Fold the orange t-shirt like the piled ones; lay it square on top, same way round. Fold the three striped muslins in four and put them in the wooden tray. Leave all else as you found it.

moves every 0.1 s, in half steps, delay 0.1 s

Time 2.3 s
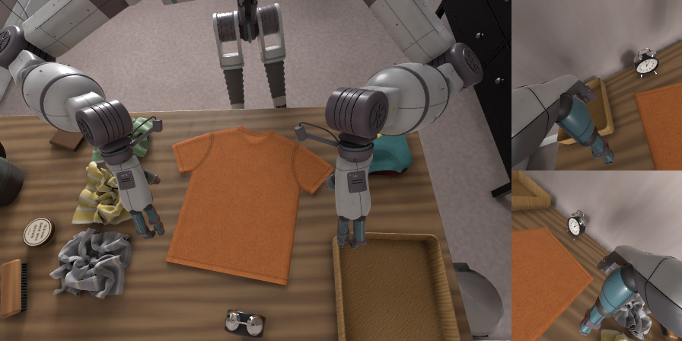C566 R422676304500600500517500401119t521486652i530630654m506630655e328638402 L536662295500600500484500599119t522514652i530370654m506370654e618652385

hold
B497502495
B491507482
B482515464
B473523447
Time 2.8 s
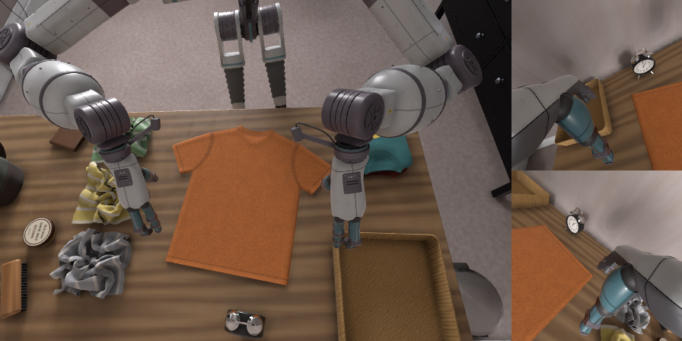C566 R419676307500600500514500401119t521486652i530630654m506630655e328638406 L532662295500600500487500599119t522514652i530370654m506370654e617652385

B466529435
B463532428
B464532428
B467529434
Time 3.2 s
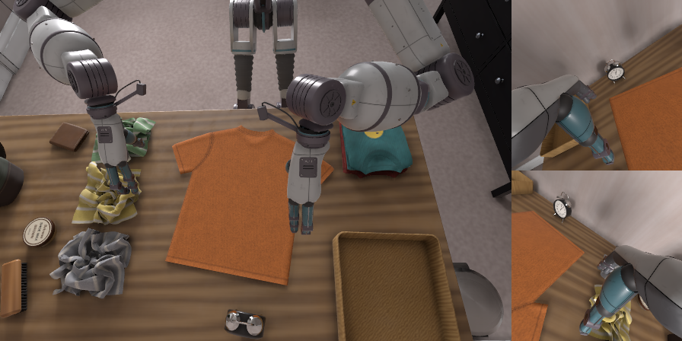C566 R401675337501600499496499400119t521486652i530630654m506630655e328638446 L510661305500600500505500600119t522514652i530370654m506370654e610652377

B473524445
B481517461
B490508479
hold
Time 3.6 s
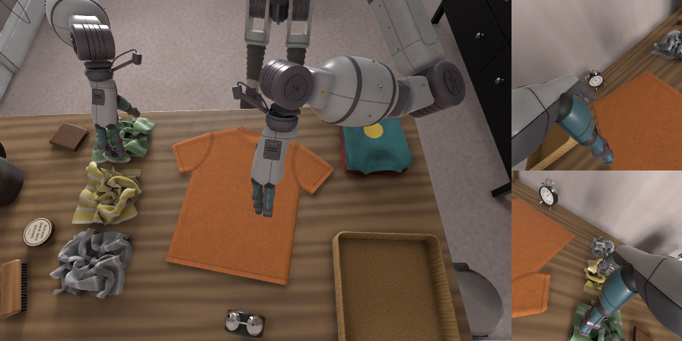C566 R392675360500600499483499402119t521486652i530630654m506630655e335638484 L496661314500600500518500598119t522514652i530370654m506370654e603652371

hold
hold
hold
hold
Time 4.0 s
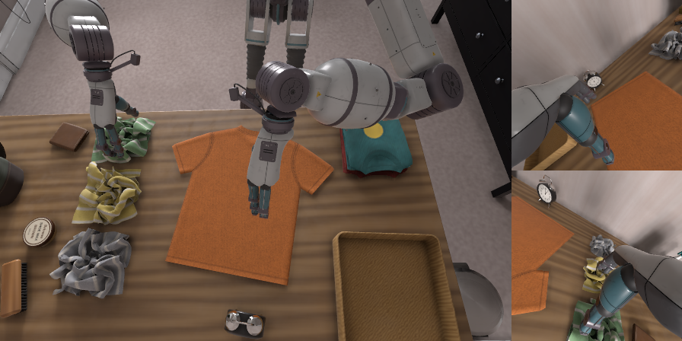C566 R390676361500600500481500402119t521486652i530630654m506630655e336638486 L494662314500600500519500598119t522514652i530370654m506370654e602652370

hold
hold
hold
L504504501500504500500t500498501i500502501m500502500
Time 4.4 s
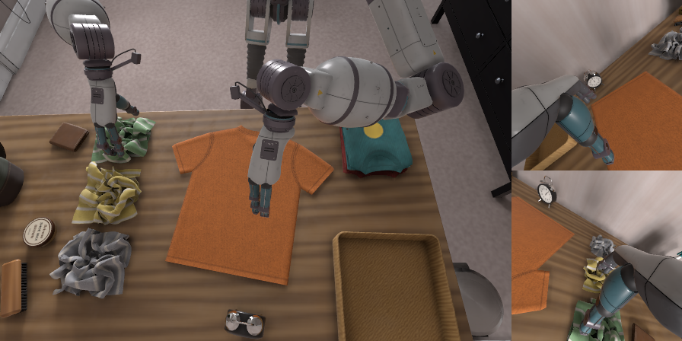C566 R390676362500600500481500402119t521486652i530630654m506630655e336638486 L494662314500600500519500598119t522514652i530370654m506370654e602652371

L511506508500510500500t500495501i500506501m500506500
L520508514500518500500t500492501i500508501m500509500
L526512517500524500500t500490501i500509500m500510500
L529516519500528500500t500490500i500509500m500510500
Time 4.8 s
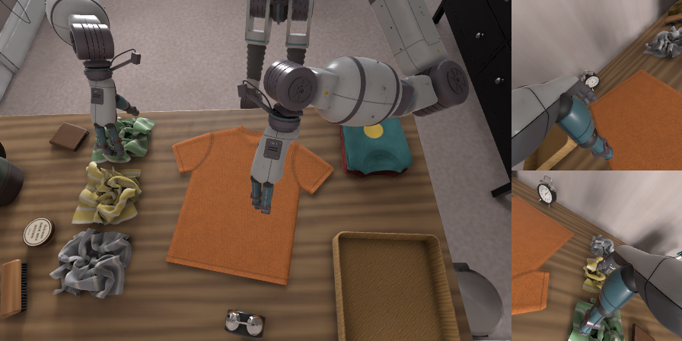C566 R390676362500600499481500402119t521486652i530630654m506630655e336638487 L496663316500600500527500596108t522506653i530379655m506378654e605652372

L533518521501530501500t499490500i500510500m500511500
L533516521501530501500t499490500i500510500m500511500
L533516521501530501500t500489500i500510500m500511500
L531518522501532501500t500489500i500510500m500510500
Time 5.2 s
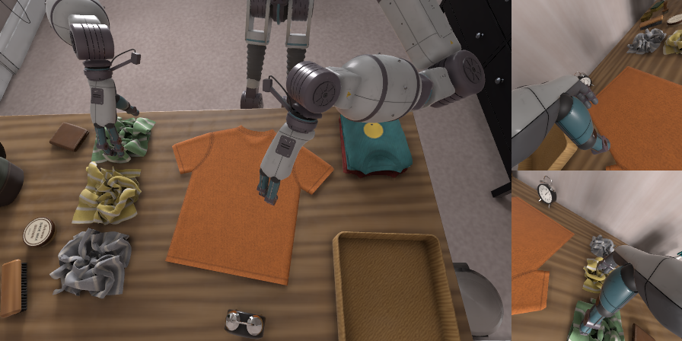C566 R390676362500600499481500402119t521486652i530630654m506630655e336638487 L503666320500600500546500589081t521493653i530392655m506392654e616652379

L534518522501532501500t500490500i500511500m500510500
L534518522500532500500t500491500i500511500m500511500
L534518522500530500500t500491500i500511500m500511500
L531518522501530501500t500491500i500506500m500510500
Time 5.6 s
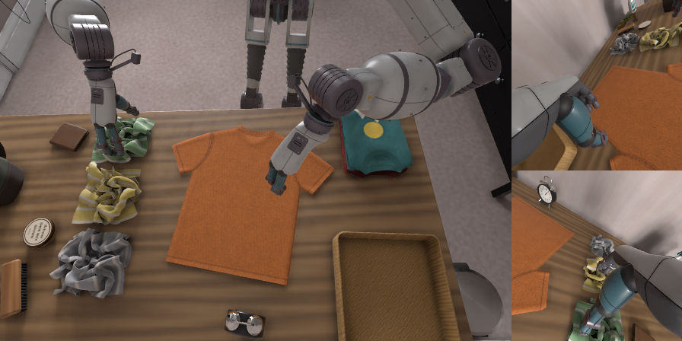C566 R390676362500600499481500402119t521486652i530630654m506630655e336638487 L509670324500600499565501576055t521481653i530406655m506405654e627650386

L533518521503532500500t500491500i500506500m500505500
L533518521503532500500t500497500i500504500m500503500
L534518522501532501500t500497500
L533516521501530501500t501496499i500504499m500503499e539476529
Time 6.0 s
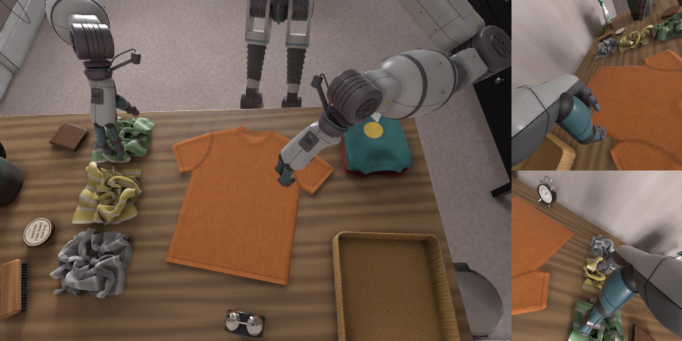C566 R390676362500600499481500402119t521486652i530630654m506630655e336638487 L516673329500600500580500560039t521472654i530413655m506413654e635647393

L533516521500530500500t500499500i500501500m500501500
L533520521501532499500t500499500
L533524521503532500500
L536528518503532500500i500499500
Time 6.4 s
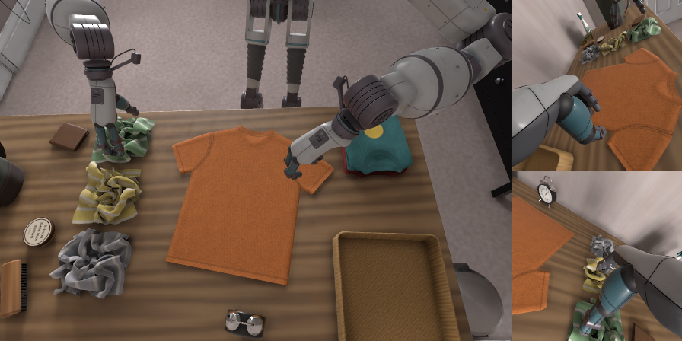C566 R390676362500600499481500402119t521486652i530630654m506630655e336638487 L522677333500600499591500541036t522470653i530414655m506414654e642643399

L536532518501530501500
L537540516500530500500
L536546515500532500500
L536554512501532499500
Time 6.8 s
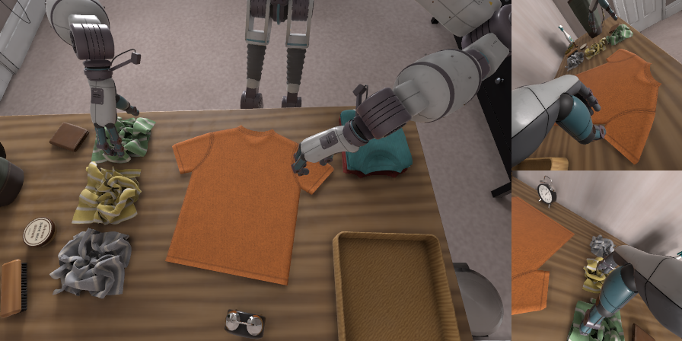C566 R390676362500600499481500402119t521486652i530630654m506630655e336638487 L528683336500600500597500524036t521470653i530414655m506414654e646641404

L537558511503532500500
L535558509501528499500
L533554507500526500500
L526544505500520500500
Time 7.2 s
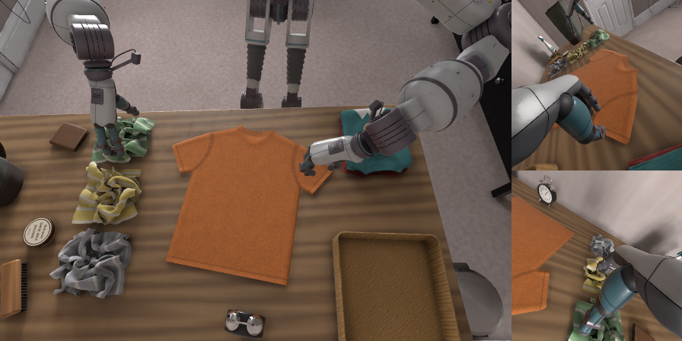C566 R390676362500600500481500402119t521486652i530630654m506630655e336638487 L536694338500600500600500502036t521470653i530414655m506414654e648642407

L518532504500514500500
L509516503501508499500
hold
hold
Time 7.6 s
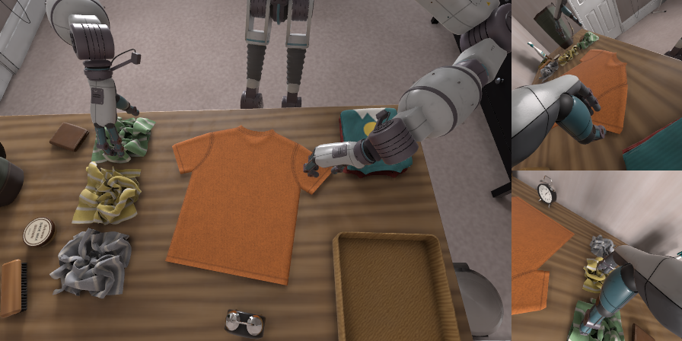C566 R390676362500600500481500402119t521486652i530630654m506630655e336638486 L540701339500600500600500491036t521470653i530414655m506414654e648644408

L500500500
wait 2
R504502499500500497500
R510504498500500494500
R517506497501500490500
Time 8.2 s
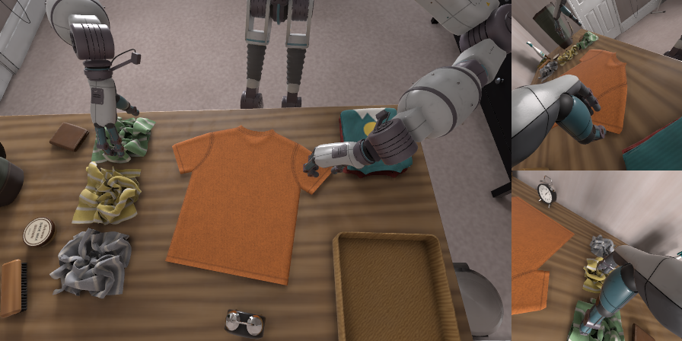C566 R391676362501600499481500402119t521486652i530630654m506630655e336638486 L540701339500600500600500491036t521470653i530414655m506414654e648644408

R524508495501498487500e501504496
R534510494501498482500e503506494
R541508492501498476500e503506494
R549510492502500472500e504514493
